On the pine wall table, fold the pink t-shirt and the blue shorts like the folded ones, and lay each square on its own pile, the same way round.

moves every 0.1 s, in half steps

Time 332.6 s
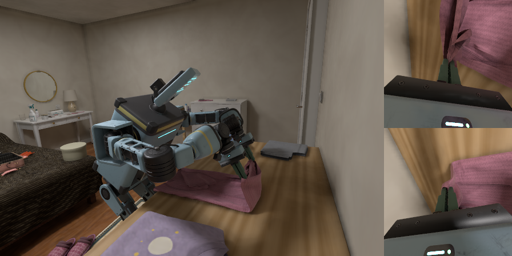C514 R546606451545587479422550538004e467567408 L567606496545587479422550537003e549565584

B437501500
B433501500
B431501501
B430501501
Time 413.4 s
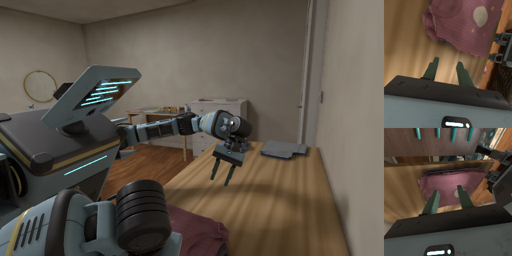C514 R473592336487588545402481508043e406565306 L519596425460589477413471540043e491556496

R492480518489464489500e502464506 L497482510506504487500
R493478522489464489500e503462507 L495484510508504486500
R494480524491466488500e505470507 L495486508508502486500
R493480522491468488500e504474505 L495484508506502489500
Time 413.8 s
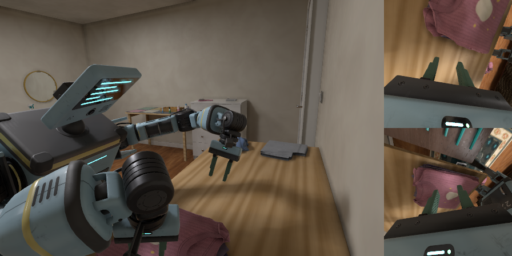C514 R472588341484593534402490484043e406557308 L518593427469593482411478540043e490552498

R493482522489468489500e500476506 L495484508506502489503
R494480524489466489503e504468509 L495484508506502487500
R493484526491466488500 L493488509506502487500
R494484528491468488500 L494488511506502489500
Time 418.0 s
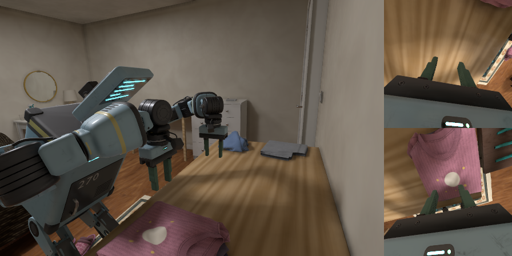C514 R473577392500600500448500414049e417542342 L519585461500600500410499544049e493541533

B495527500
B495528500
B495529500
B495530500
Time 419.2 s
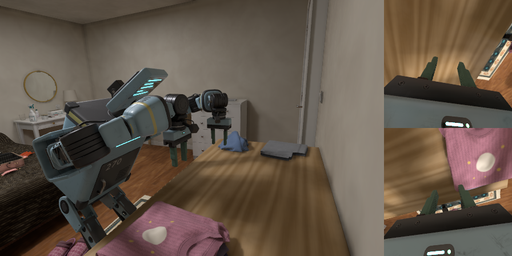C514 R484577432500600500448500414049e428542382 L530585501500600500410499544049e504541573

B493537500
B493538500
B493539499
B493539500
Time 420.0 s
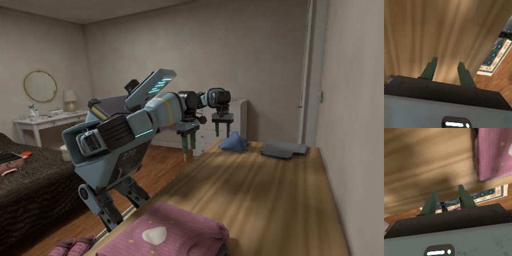C514 R493577465500600500448500414049e437542415 L539585534499600500410499544049e513541606

B493541500
B493541500
B493541500
B493542500
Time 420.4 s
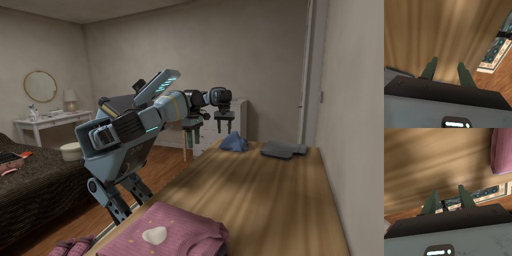C514 R498577482500600500448500414049e442542432 L544585552499600500410499544049e518541624

B493542500
B493542500
B493541500
B493541500
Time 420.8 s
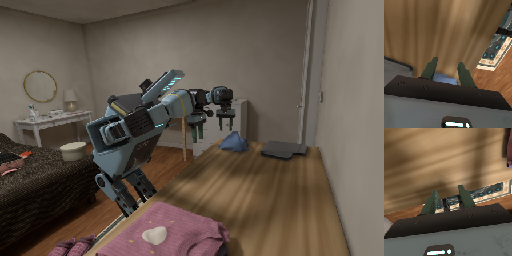C514 R503577500500600500448500414049e447542450 L549585569499600500410499544049e523541641

B492542500
B492542500
B493541500
B493541500
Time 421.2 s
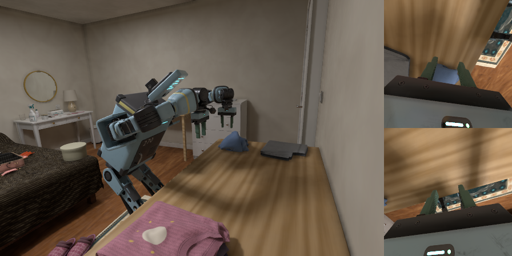C514 R508577518500600500448500414049e452542468 L553585587500600500410500544049e528541659

B493541499
B493540499
B493540500
B493540501
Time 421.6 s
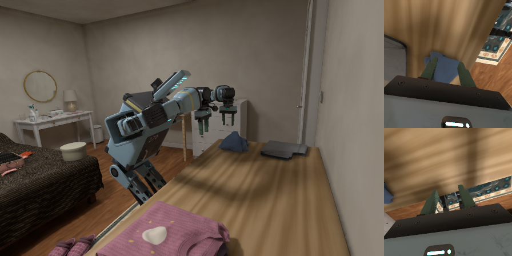C514 R513577534500600500448500415049e456542485 L558585604499600500410499544049e533541676

B493539500
B493539500
B494538500
B494538500
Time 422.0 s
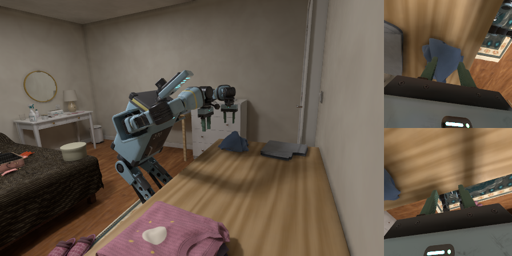C514 R517577551500600500448500414049e461542501 L563585621500600500410499544049e537541693

B494537500
B493536500
B493535500
B494535500
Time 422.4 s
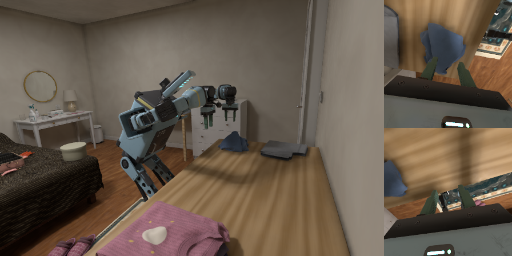C514 R522577566500600500448500414049e465542517 L567585636499600500410499544049e542541708

B494534500
B494533500
B495533500
B495532500
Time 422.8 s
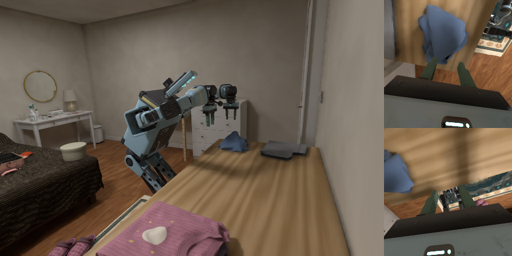C514 R526577581500600500448500414049e469542531 L571585650500600500410499544049e546541722

B495531500
B495529500
B495528500
B495527500
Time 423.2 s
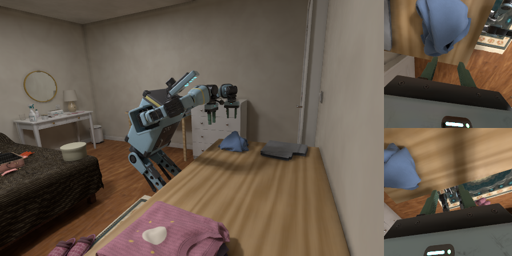C514 R529577593500600500448500414049e473542543 L575585663499600500410499544049e549541735

B495526499
B495525499
B496525500
B496523501
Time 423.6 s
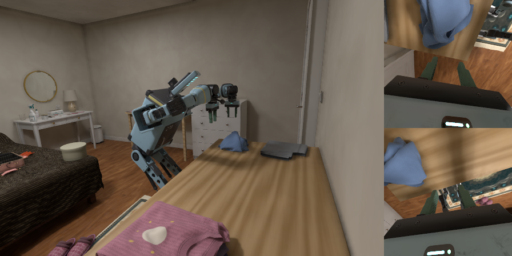C514 R532577604500600500448500415049e475542554 L577585673500600500410499544049e552541745

B496522500
B496521500
B497519500
B497518500
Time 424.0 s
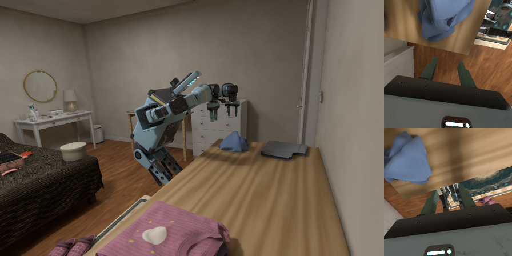C514 R534577613500600500448500415049e478542563 L580585683499600500410500544049e555541754

B497517500
B497515500
B498514500
B498513500
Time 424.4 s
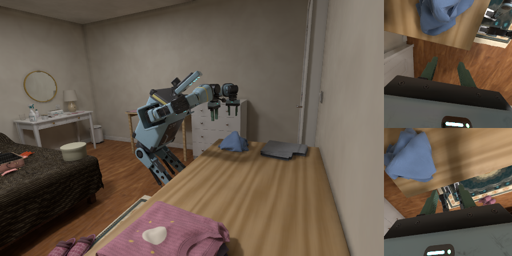C514 R536577620500600500448500415049e480542570 L582585689500600500410499544049e556541761

B498511500
B498510500
B499509500
B499507500
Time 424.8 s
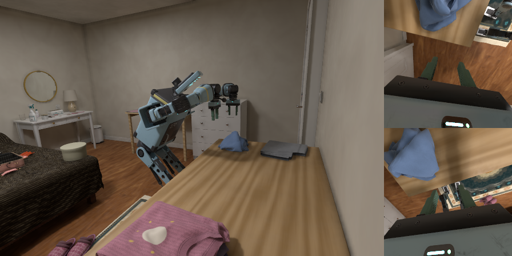C514 R537577624500600500448500415049e481542574 L583585693500600500410500544049e558541765

B499506500
B499505500
hold
B500501500
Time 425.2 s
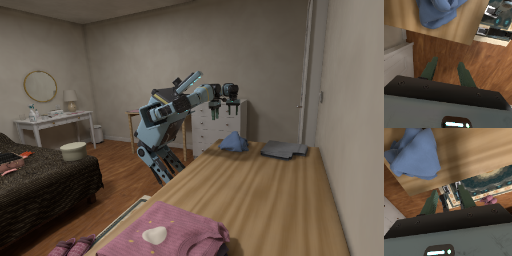C514 R538577626500600500448500415049e482542576 L584585696499600500410499544049e558541767

hold
hold
hold
R506502504500506500500 L500500504
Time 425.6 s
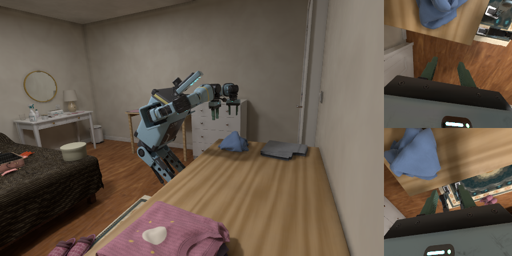C514 R538577626500600500448500415049e482542576 L584585695499600500410499544049e558541767

R512504510503512501503 L502502510
R517506515503514503500 L503504514
R519506516503516503500 L504504516
R521506516503520503500 L504504516
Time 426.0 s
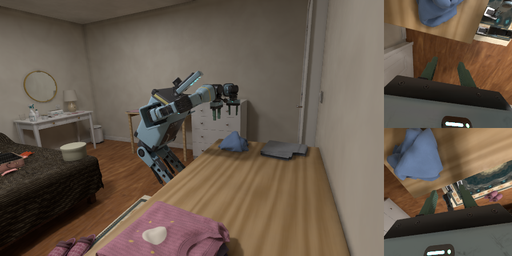C514 R542578628499600502440501420052e484542579 L584585698499600500410499544049e558541770

R524508517503522503500 L505504518
R524510519503522503500 L503506520
R526512522503524503503 L503506520500500500497
R528512522503526503500 L504506522
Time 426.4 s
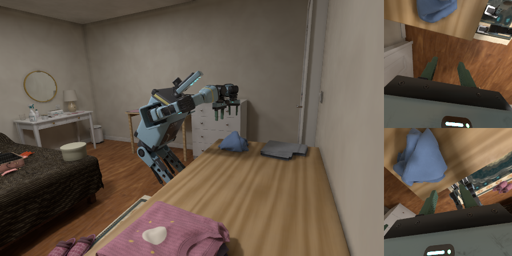C514 R547580633497600505427501432055e489543583 L585586702500600500410500544049e557543773

R528514523505528502500 L507508523
R529516525505528502500 L507508525
R531516525505530502504 L506508526
R530518527506530504500 L506508526
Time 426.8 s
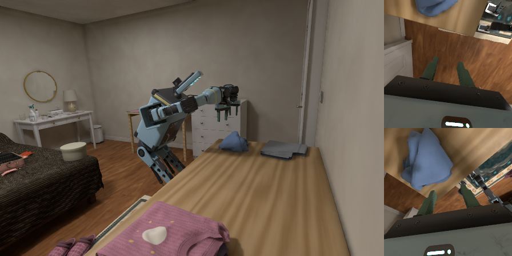C514 R553583638496599509414501449059e493545589 L586588707500600500410500544046e556544778

R530518527506530504500 L506508526
R530520527505532502500 L508510527498500501500
R530520527505534502500 L508510527496500501497
R530522527504534500500 L508510527494500502500
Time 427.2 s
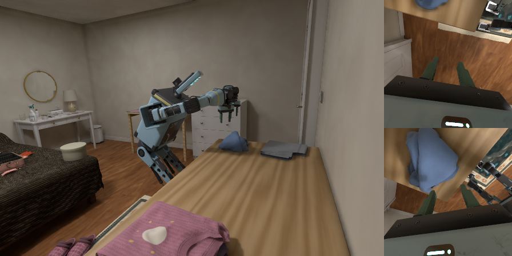C514 R559588644496599514404500471059e498547594 L588590713499600499410500544045e555547782

R530522527506536500503e512504519 L508510527494500502500
R528524528506536498500 L507510525493500503500
R525524527506534498500 L507510525493500503500
R525524525506532500500 L507510525493500503500
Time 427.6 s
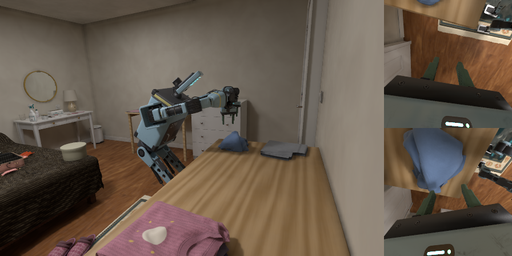C514 R565593650501598518400501497062e500549598 L590592719497600494410500544043e553550788

R524526523506532500500 L507512525494500502500
R524524523504530499500 L507510523494500502500
R521524522504528499500 L506510521495500504497
R519522521506526500500 L506510521495500504500
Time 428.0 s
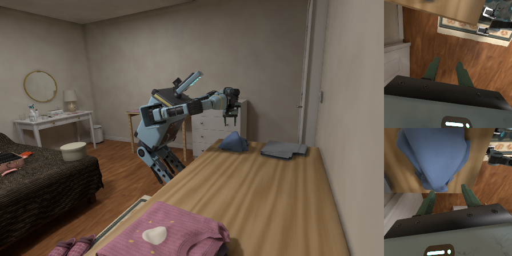C514 R571598655505598521402501520062e502551601 L591594724495599489410500544040e551552792

R519522521506524500503 L506510517494500502500
R517520517504522499500 L506508515494500502500
R515518516502520499500 L506506515
R511516513502518499500 L505506513496500501500
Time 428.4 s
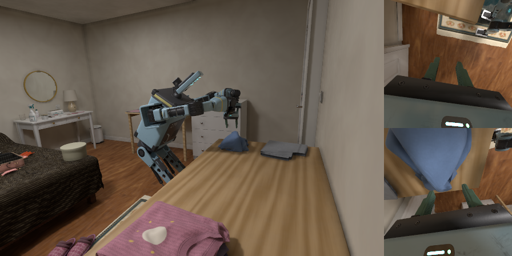C514 R574602659509597523407500537065e504554604 L593596727493599486410500544040e549554795

R509514512502516499500 L502506512
R505508507 L501504508
hold
hold
